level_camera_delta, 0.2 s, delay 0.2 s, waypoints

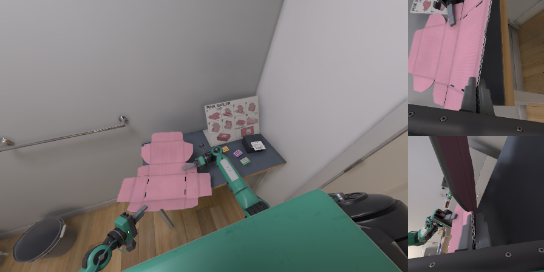R -109 689 411, -92 19 -35, -3 85 53, 2. L -278 699 200, 40 37 84, 4 90 -42, 2. Base. Camera 1557, 0 72 70, 100 0 0

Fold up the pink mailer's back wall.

R494511501517498502498 L502502508470500496498 B500500500
